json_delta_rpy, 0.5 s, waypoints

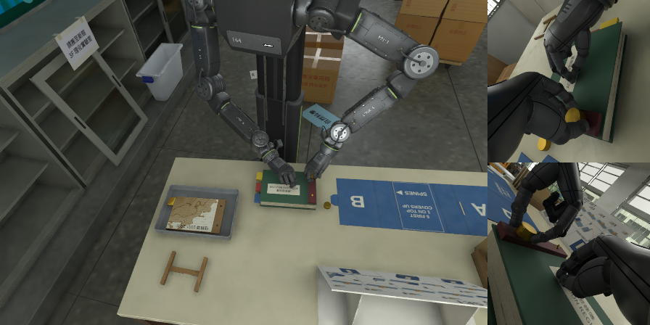R 329 231 826, 23 45 -86, 39 77 51, 0, tips 14 40 102, 21 44 105, 5 42 104, -8 35 51, -18 34 46. L 270 290 840, 0 0 -100, -91 42 0, 18, tips 21 -23 104, 20 -55 105, 3 -52 104, -8 -35 47, -18 -35 43. Base. Camera 942 424 1720, -55 -35 -76, -45 89 -8

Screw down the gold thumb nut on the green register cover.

{"right": {"position": {"x": 0.0, "y": -1.2, "z": -7.5}, "rotation": {"roll": -0.5, "pitch": 0.5, "yaw": -0.1}, "thumb": {"thumb_x": -0.3, "thumb_y": 1.2, "thumb_z": 0.2}, "index": {"index_x": -1.5, "index_y": -4.6, "index_z": -1.8}, "middle": {"middle_x": -0.1, "middle_y": -5.7, "middle_z": -0.7}, "ring": {"ring_x": -0.1, "ring_y": 0.0, "ring_z": 0.0}, "little": {"little_x": 0.3, "little_y": 0.0, "little_z": -0.4}}, "left": {"position": {"x": 0.2, "y": -0.8, "z": -0.2}, "rotation": {"roll": -0.2, "pitch": 0.2, "yaw": -0.1}, "grip": 0.44, "thumb": {"thumb_x": -6.2, "thumb_y": 8.9, "thumb_z": 0.0}, "index": {"index_x": 0.0, "index_y": -8.1, "index_z": 0.0}, "middle": {"middle_x": 1.5, "middle_y": -10.6, "middle_z": 0.0}, "ring": {"ring_x": 0.0, "ring_y": 1.3, "ring_z": 4.7}, "little": {"little_x": 0.0, "little_y": 1.2, "little_z": 4.3}}, "base": {"forward": -0.1, "left": 0.0, "turn_left": 0.0}}
